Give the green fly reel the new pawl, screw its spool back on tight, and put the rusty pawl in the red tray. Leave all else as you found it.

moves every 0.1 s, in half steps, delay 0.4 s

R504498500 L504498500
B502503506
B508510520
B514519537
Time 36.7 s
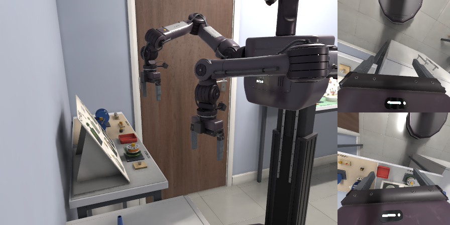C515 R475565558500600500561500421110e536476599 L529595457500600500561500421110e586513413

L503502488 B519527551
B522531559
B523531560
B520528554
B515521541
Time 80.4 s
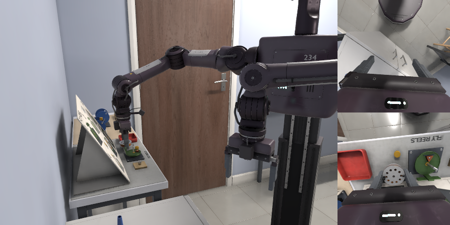C515 R444617530501600500532500405056e508516553 L552595409500600500581500441110e619513382

R504498501
hold
hold
R504498501499500502510
R504498501499500502509
R504498501500500500500
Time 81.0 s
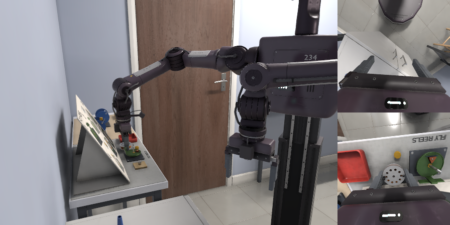C515 R444619530501600500532500405056e508517552 L552595409500600500581500441110e619513382

hold
hold
hold
R506488502
R506472502
R504458501
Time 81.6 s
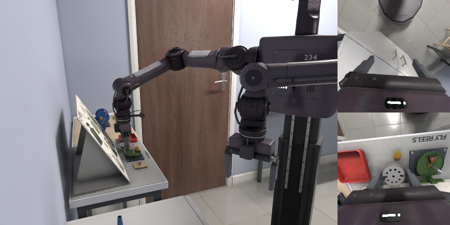C515 R444619530500600500532500405066e508517552 L552595409500600500581500441110e619513382

R504452499
R511448493500500500460
R523448480500500500460
R536458465500500500460
R549474448
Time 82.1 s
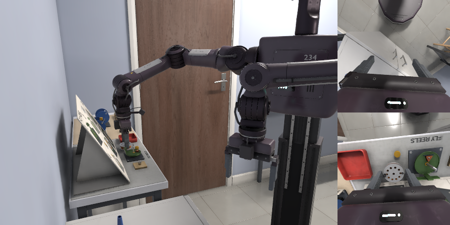C515 R444614530500600500532500405065e509514553 L552594409500600500581500441110e619513382

R558492440500500500474
R558508442
R546520453
R530530471
R517526486
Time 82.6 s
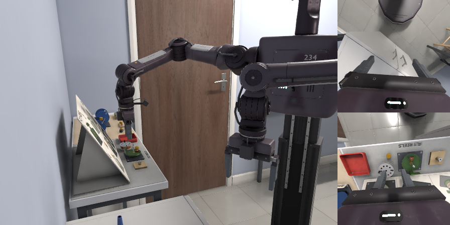C515 R451603522500600500532500405035e512506556 L552594409500600500581500441110e619513382

R508512496
hold
hold
R504510501
R504524499
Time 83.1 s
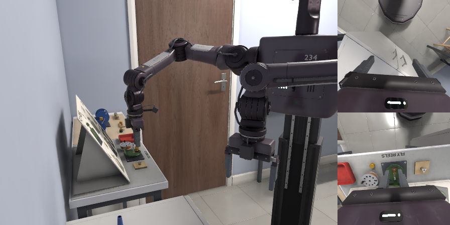C515 R461608512500600500532500405023e512507556 L552595409500600500581500441110e619513382

R502524501
R501514503
R504508501
R504504499
hold
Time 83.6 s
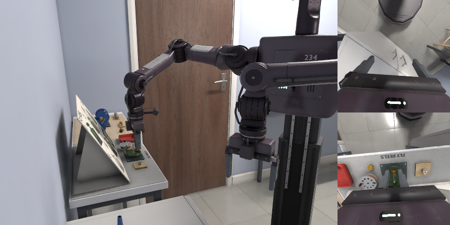C515 R461611511500600500532500405023e511509556 L552594409500600500581500441110e619513382

R504500501
R504498501500500500477
hold
hold
hold
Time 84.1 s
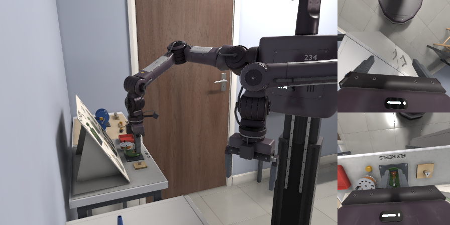C515 R461614511500600500532500405023e511510555 L552594409500600500581500441110e619513382

hold
hold
hold
hold
R504494501
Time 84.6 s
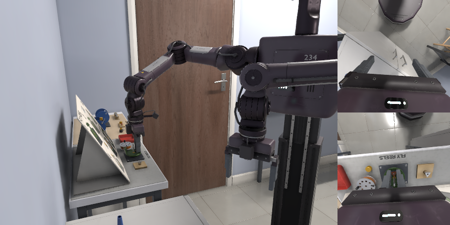C515 R461614511500600500532500405014e511510555 L552595409500600500581500441110e619513382

R504486501
R502480501
R501474503
R497462518
R489452536
R479462561
R473480582
R470492591
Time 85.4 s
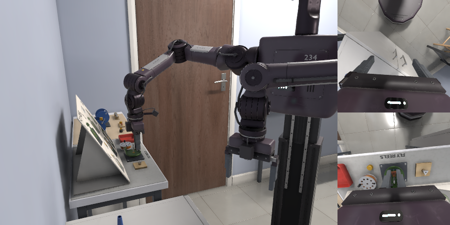C515 R461611511500600500532500405014e511508556 L552595409500600500581500441110e619513382

R467496592
R467498592
R468500591
R471506587
R473514580
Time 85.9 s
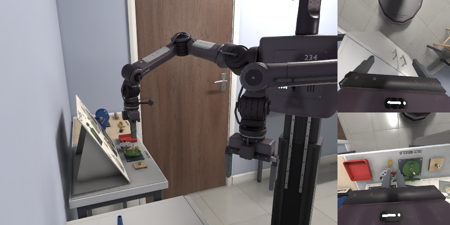C515 R454603529501600500532500405014e515500558 L552594409500600500581500441110e619513382

R482526559
R492536533
R498524512
R503504503
hold
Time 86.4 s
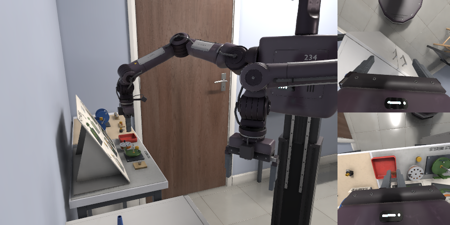C515 R445605554501600500532500405014e514503557 L552594409500600500581500441110e619513382

hold
hold
hold
R504516499
R503532499
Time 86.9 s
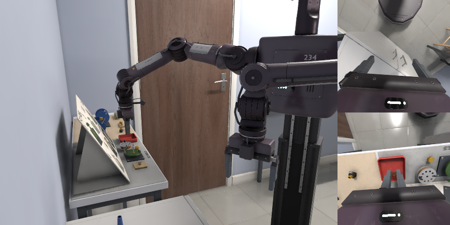C515 R443610558500600500532500405014e512506556 L552595409500600500581500441110e619513382

R504534499
R504524501
R504514501
R504506499499500502510
R506500502
